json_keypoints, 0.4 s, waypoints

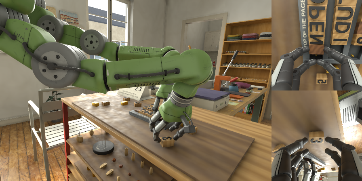R 413 -304 42, 16 41 -90, -93 37 0, 46, tips 18 -31 146, 18 31 147, -18 31 146, -18 -31 147. L 524 -201 41, 0 0 -100, 99 10 0, 34, tips 19 24 147, 18 -26 147, -18 -7 142, -18 7 141. Base. Camera 42 -614 285, 60 78 -20, 80 -60 3
{"right": {"points": [393.7, -353.6, 149.7, 443.3, -316.3, 41.8, 382.0, -292.3, 42.0], "thumb": [18.0, -30.9, 146.2], "index": [18.4, 31.0, 146.7], "middle": [-18.4, 30.9, 146.4], "ring": [-18.4, -31.0, 146.7]}, "left": {"points": [523.7, -201.1, 160.9, 550.8, -198.6, 41.0, 496.9, -204.2, 40.9], "thumb": [18.7, 24.0, 146.5], "index": [18.4, -26.2, 146.6], "middle": [-18.4, -6.8, 141.5], "ring": [-18.4, 7.0, 141.4]}, "base": [0.0, 0.0, 0.000]}

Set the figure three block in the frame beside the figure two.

{"right": {"points": [393.3, -350.7, 149.7, 436.9, -311.2, 41.8, 387.6, -291.8, 42.0], "thumb": [18.0, -23.4, 146.2], "index": [18.4, 22.5, 146.7], "middle": [-18.4, 22.9, 146.4], "ring": [-18.4, -22.5, 146.7]}, "left": {"points": [524.2, -200.2, 159.6, 544.2, -198.3, 39.6, 504.7, -202.4, 39.6], "thumb": [19.2, 20.0, 145.5], "index": [18.4, -19.7, 145.1], "middle": [-18.4, -5.8, 141.0], "ring": [-18.4, 6.0, 140.9]}, "base": [-0.3, 0.5, 0.000]}
